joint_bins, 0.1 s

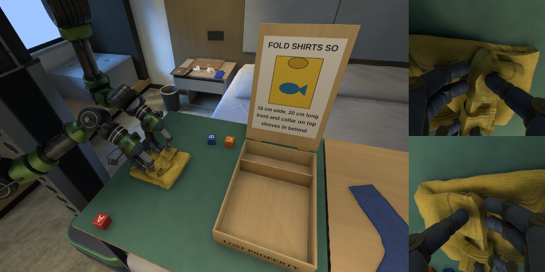R joints -45 -11 126 -40 -74 -128, 418 -8 52, 29 8 -95, -95 15 -28, 16, tips 0 -17 145, 12 16 146, -12 16 146. L joints -26 -20 133 -22 -60 -147, 424 94 51, 28 -11 -95, 96 5 28, 16, tips 0 17 145, 12 -16 146, -12 -16 146. Torso joints 568. Base. Camera 816 -364 607, -31 68 -66, 93 36 -7

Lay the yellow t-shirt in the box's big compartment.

129 128 129 130 126 127 50 128 127 128 128 131 127 128 130 127 127 129 129 129 125 127 51 128 128 128 128 127 129 128 126 129 128 128 128 128
